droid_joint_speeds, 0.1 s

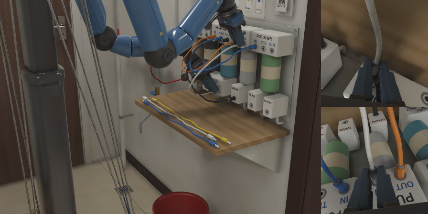R joints -10 14 116 -1 -100 12, 575 -132 310, 50 7 -87, 1 100 9, 13. L joints -18 10 77 10 -53 18, 584 21 84, 49 -30 -81, 2 94 -34, 13. Torso joints 805. Base. Camera -399 -1253 590, 46 82 -34, 87 -50 -2

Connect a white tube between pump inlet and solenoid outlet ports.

[0.03, 0.13, -0.25, 0.01, 0.17, -0.04, 1.00, 0.01, 0.07, -0.14, 0.02, 0.05, -0.03, 1.00, 0.000, -0.005, 0.000, 0.00]
